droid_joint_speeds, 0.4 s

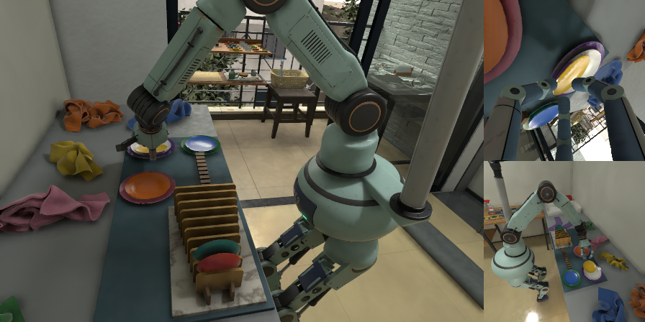R joints 5 33 103 -58 45 127, 485 -196 80, 4 -62 -78, 6 -78 62, 24, tips 0 -20 147, 17 10 147, -18 10 147. Torso joints 243. Base. Camera 440 627 548, -24 -81 -53, -97 23 9

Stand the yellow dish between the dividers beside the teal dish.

[-0.03, 0.06, 0.01, -0.09, 0.01, 0.13, 0.83, 0.000, 0.000, 0.000, 0.000, 0.000, 0.000, 0.000, 0.000, 0.000, 0.000, 0.000, 0.000, 0.000]
